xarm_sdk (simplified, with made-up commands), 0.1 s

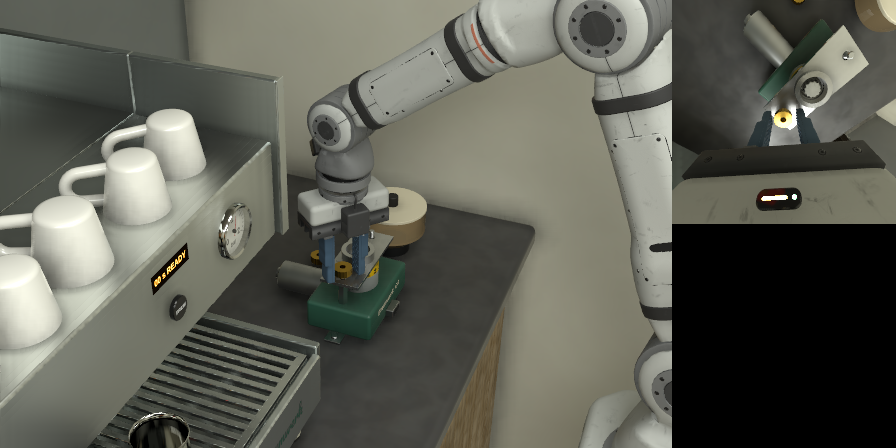R 517 -95 101, 0 0 -100, -67 -74 0, 34. Base. Camera 121 906 864, 32 -78 -54, -93 -37 0
arm.set_servo_cartesian([516.6, -95.4, 101.0, -180.0, 0.2, -42.4])
arm.set_gripper_position(263)
base.move(0.0, 0.0, 0.0)

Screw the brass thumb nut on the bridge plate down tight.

arm.set_servo_cartesian([515.9, -95.8, 100.8, -180.0, 0.2, -12.4])
base.move(-0.1, 0.0, 0.0)
